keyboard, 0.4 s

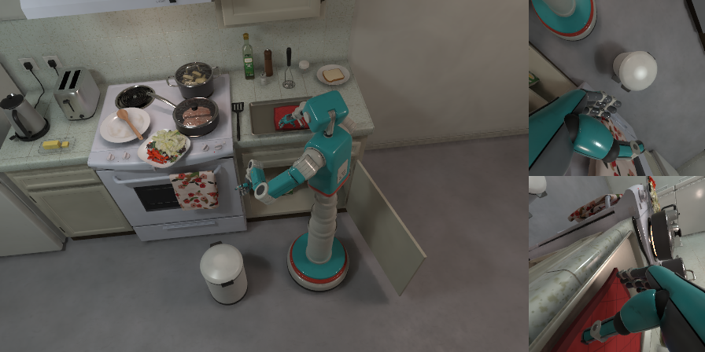R 53 1406 1430, -4 97 26, -100 -3 -6, 63, tips 10 -7 81, 14 69 82, 2 70 83, -8 70 80, -18 68 68. L -202 1497 1075, -86 34 -38, -35 -93 -6, 44, tips 10 -4 82, 14 -58 82, 3 -58 83, -8 -58 80, -18 -60 72. Camera 2346, -4 79 61, 100 5 0

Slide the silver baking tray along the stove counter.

R> d4 f10 s37 k1 L> x1
